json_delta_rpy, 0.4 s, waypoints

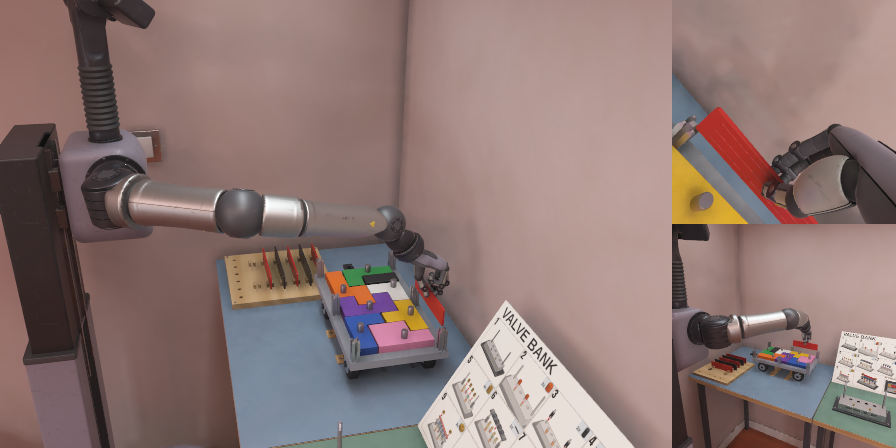R 687 -267 156, 3 -2 -100, 100 2 3, 0, tips 13 33 104, 19 45 105, 5 46 104, -8 36 47. Base. Camera 232 -1395 873, 20 88 -42, 98 -22 1

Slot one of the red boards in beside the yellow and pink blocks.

{"arm": {"position": {"x": -1.0, "y": -0.1, "z": -7.4}, "rotation": {"roll": 0.0, "pitch": 0.1, "yaw": -0.1}, "thumb": {"thumb_x": 0.9, "thumb_y": 10.7, "thumb_z": -3.5}, "index": {"index_x": -1.1, "index_y": -5.7, "index_z": -2.3}, "middle": {"middle_x": -0.4, "middle_y": -4.7, "middle_z": -2.4}, "ring": {"ring_x": 0.0, "ring_y": 0.0, "ring_z": -0.1}}, "base": {"forward": -0.1, "left": 0.0, "turn_left": 0.0}}
